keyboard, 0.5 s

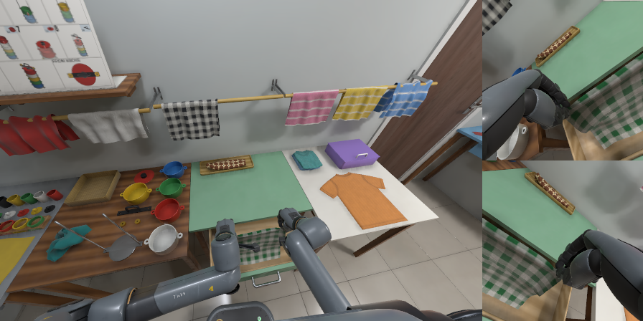R 175 674 289, -1 100 0, -17 0 98, 0, tips 17 44 121, 24 55 123, 6 53 123, -14 43 56. L -44 678 248, 0 100 0, 18 0 -98, 0, tips 17 -43 122, 24 -55 124, 6 -53 123, -14 -43 56. Base. Head -6 45. Camera 1601, 0 70 71, 100 0 0

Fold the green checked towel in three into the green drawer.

R> a5 f27 w26 i1 L> a5 f27 w27 i1
